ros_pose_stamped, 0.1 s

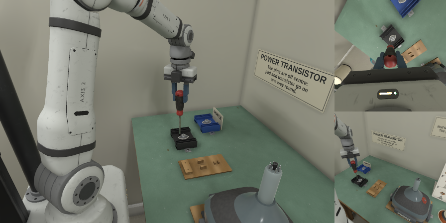R 409 301 958, 1 -1 -100, 77 -64 1, 31. Camera 189 -386 1285, 21 86 -47, 97 -24 -1
pose: {position: {x: 0.4092, y: 0.3012, z: 0.9581}, orientation: {x: 0.905, y: 0.426, z: 0.001, w: 0.008}}
gripper: {position: 0.0310}

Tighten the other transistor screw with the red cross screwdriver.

pose: {position: {x: 0.4093, y: 0.3007, z: 0.9569}, orientation: {x: 0.983, y: 0.186, z: -0.003, w: 0.003}}
gripper: {position: 0.0216}
